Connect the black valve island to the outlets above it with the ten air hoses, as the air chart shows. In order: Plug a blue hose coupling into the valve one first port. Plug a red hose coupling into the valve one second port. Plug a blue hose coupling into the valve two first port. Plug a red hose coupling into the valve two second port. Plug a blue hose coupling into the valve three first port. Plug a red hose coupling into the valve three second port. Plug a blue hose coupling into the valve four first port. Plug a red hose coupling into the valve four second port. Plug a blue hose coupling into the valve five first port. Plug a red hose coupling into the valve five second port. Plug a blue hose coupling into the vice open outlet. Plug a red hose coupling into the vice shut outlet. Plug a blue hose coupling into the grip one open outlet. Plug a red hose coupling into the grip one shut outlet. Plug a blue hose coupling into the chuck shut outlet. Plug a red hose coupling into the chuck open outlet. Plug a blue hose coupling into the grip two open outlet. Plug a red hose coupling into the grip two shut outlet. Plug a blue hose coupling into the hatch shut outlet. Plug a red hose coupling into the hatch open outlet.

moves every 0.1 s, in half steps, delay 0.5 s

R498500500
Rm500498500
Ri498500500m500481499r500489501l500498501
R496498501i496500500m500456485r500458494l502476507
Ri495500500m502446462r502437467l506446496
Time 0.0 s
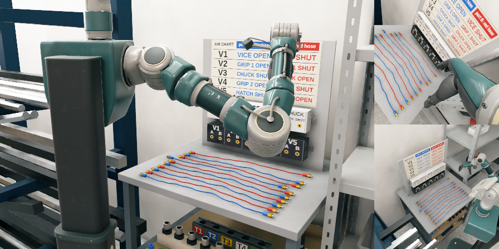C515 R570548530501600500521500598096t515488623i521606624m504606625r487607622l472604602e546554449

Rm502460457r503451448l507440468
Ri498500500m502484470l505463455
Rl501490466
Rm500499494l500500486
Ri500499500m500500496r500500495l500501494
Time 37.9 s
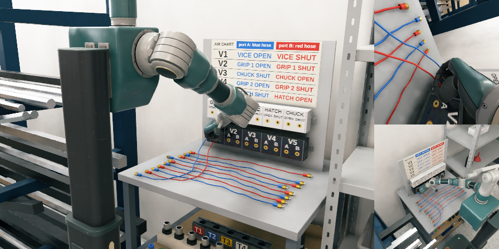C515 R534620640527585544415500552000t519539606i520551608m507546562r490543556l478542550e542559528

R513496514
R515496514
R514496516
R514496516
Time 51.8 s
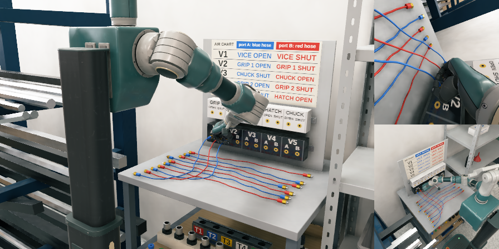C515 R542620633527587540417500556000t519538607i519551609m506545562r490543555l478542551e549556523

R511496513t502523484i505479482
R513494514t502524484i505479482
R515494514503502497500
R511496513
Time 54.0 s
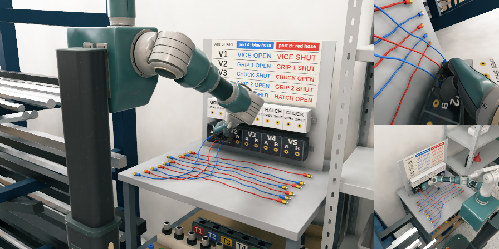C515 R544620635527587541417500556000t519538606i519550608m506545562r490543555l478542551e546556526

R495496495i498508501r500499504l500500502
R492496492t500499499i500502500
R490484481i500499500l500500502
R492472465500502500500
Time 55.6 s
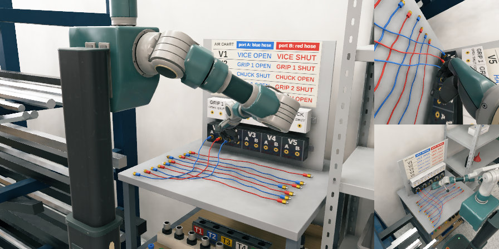C515 R548609603540587529443499582006t517532606i518562608m507543574r490540566l478539559e564553494

R517500434498536500500
R516500436498536500500
R519502435498536500500
R519504435500536500500
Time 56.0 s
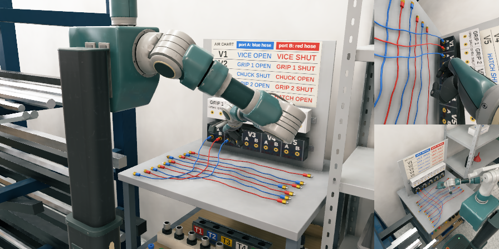C515 R553608587546587517468498595006t517532606i518562608m507543574r490540566l478539559e563557480

R519504433498538500500
R519504433498538500500
R520508431498536500500
R520512429500536500500e499484463
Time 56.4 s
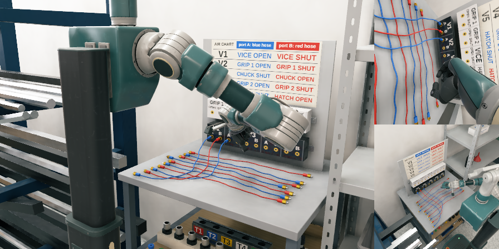C515 R557608572548588504494499600006t517532606i518562608m507543574r490540566l478539559e562558470

R523514427500536500500
R526520424498536501500
R526528422498534501500
R526536424498532500500
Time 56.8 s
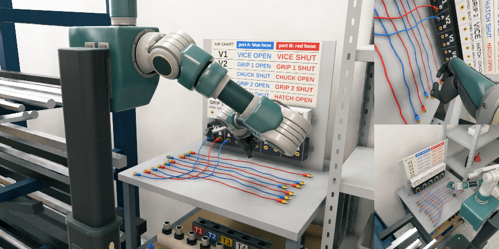C515 R562609557547588490523499597006t517532606i518562608m507543574r490540566l478539559e560558461

R522546438498520500500
R517548457
R510532478
hold
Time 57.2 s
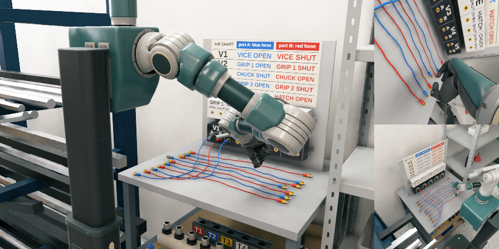C515 R567613540541589478548499588006t517532606i518562608m507543574r490540566l478539559e560555452

hold
hold
hold
hold
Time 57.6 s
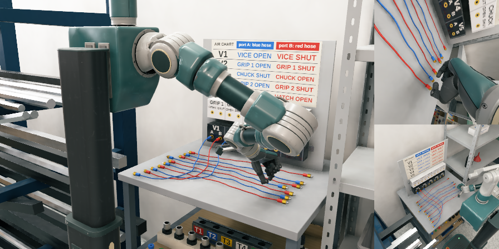C515 R572623528538588473558500582006t517532606i518562608m507543574r490540566l478539559e558552445

R509518490500496500500
R519536482500492498500
R521542481500490498500
R517538484500492500500
R509530490
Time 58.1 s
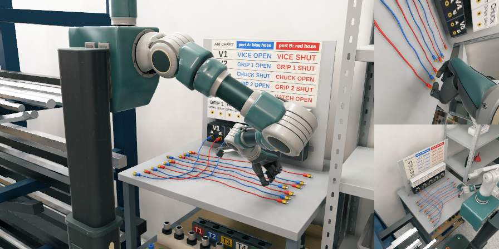C515 R572624528538588473558500582006t517532606i518562608m507543574r490540566l478539559e558552445

R503524495
R501520496
R500516498
R499512498
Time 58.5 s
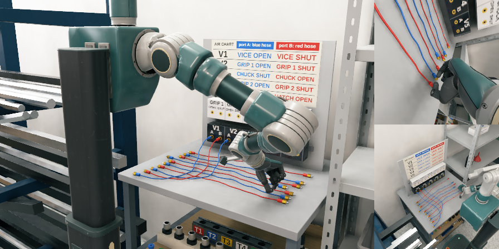C515 R576630526540588475554500584006t517532606i518562608m507543574r490540566l478539559e557551443

R498508500
hold
hold
hold
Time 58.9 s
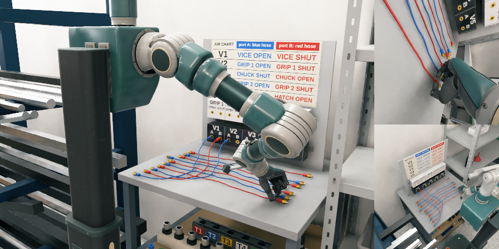C515 R578636524540588475553500585006t517532606i518562608m507543574r490540566l478539559e556552443

Rt500502500i500498500
Rt500504500i500496500
hold
Rt500503500i500496501
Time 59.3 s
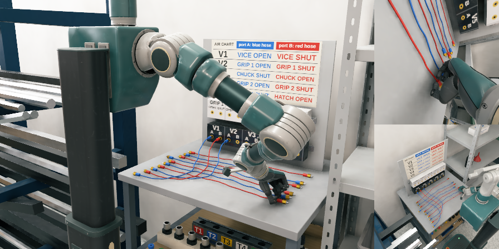C515 R578637524541588475552500585005t517532606i518562607m507543574r490540566l478539559e556553443

Ri500496501
Rt500502500i500496501
Rt500502500i501495500
Rt500502500i501495500
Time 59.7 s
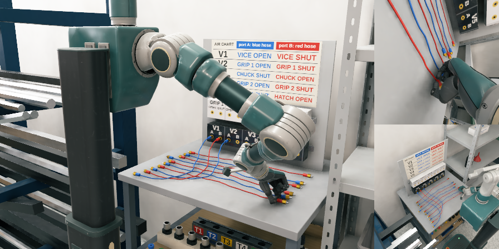C515 R578638524541588476552499585002t517535606i518560607m507543574r490540566l478539559e556553443

Rt500498500i501495500
hold
Ri500495499
Rt500501500i500499500
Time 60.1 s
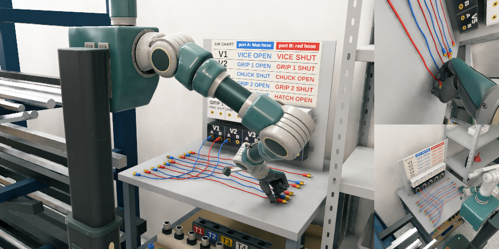C515 R578637524540588476552499585000t518537606i519555608m507543574r490540566l478539559e556553443

Rt500506498i501496498m500500499r500500499
Rt501511495i502493495m500500497r500500497l501500497
Rt501513493i502490493
Rm500500497r500500497
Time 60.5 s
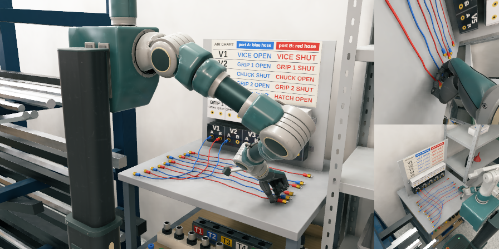C515 R579637524540588476553499585000t518535607i519552608m507543574r490540566l478539559e556553443

Ri502490494m500500497r500500497l501501498
Rm500500497l501501498
Rm500500497r500500497l500500498
Rm500500497l500500498
